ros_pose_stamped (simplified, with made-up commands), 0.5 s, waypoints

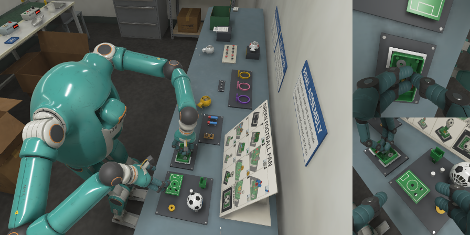R 408 -216 152, 41 50 -77, 77 -64 -1, 68, tips 0 -43 146, 12 42 146, -12 42 146. L 455 -28 73, -15 0 -99, -97 -18 14, 0, tips 0 8 145, 12 -6 146, -12 -6 146. Base. Camera 618 -634 936, -20 67 -72, 97 23 -6
right_pose: {position: {x: 0.4081, y: -0.2158, z: 0.1522}, orientation: {x: -0.851, y: -0.398, z: -0.308, w: 0.149}}
right_gripper: {position: 0.0678}
right_thumb: {thumb_x: 0.0000, thumb_y: -0.0432, thumb_z: 0.1456}
right_index: {index_x: 0.0115, index_y: 0.0416, index_z: 0.1464}
right_middle: {middle_x: -0.0115, middle_y: 0.0416, middle_z: 0.1464}
left_pose: {position: {x: 0.4548, y: -0.0285, z: 0.0732}, orientation: {x: 0.767, y: -0.637, z: -0.056, w: 0.047}}
left_gripper: {position: 0.0000}
left_thumb: {thumb_x: 0.0000, thumb_y: 0.0077, thumb_z: 0.1447}
left_index: {index_x: 0.0115, index_y: -0.0060, index_z: 0.1461}
left_middle: {middle_x: -0.0115, middle_y: -0.0064, middle_z: 0.1460}
base: {forward: 0.0000, left: 0.0000, turn_left: 0.000}

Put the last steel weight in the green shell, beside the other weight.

right_pose: {position: {x: 0.4080, y: -0.2154, z: 0.1525}, orientation: {x: -0.851, y: -0.398, z: -0.309, w: 0.149}}
right_gripper: {position: 0.0683}
right_thumb: {thumb_x: 0.0000, thumb_y: -0.0435, thumb_z: 0.1456}
right_index: {index_x: 0.0115, index_y: 0.0416, index_z: 0.1465}
right_middle: {middle_x: -0.0115, middle_y: 0.0416, middle_z: 0.1465}
left_pose: {position: {x: 0.4538, y: -0.0307, z: 0.0518}, orientation: {x: 0.768, y: -0.637, z: -0.053, w: 0.048}}
left_thumb: {thumb_x: 0.0000, thumb_y: 0.0036, thumb_z: 0.1431}
left_index: {index_x: 0.0115, index_y: -0.0026, index_z: 0.1449}
left_middle: {middle_x: -0.0115, middle_y: -0.0033, middle_z: 0.1448}
